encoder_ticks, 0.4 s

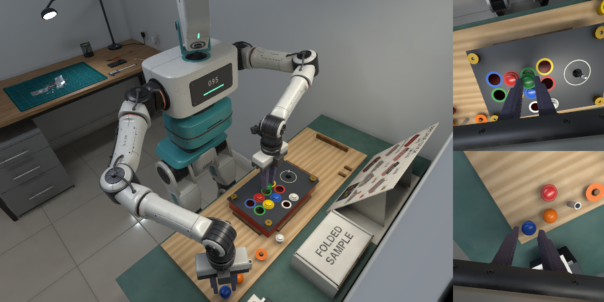R joints 76 47 -77 65 -100 88 -125, 561 -384 875, 0 0 -100, 61 79 0, 39. L joints 100 6 -106 87 -79 76 -105, 433 -26 917, 0 0 -100, 6 100 0, 23. Torso joints 376. Base. Camera 813 -588 1681, -54 51 -67, 72 70 -4
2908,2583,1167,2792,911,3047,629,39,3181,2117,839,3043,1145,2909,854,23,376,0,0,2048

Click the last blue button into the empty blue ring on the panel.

2904,2580,1166,2789,910,3042,628,39,3182,2118,839,3046,1144,2908,856,0,376,0,0,2048
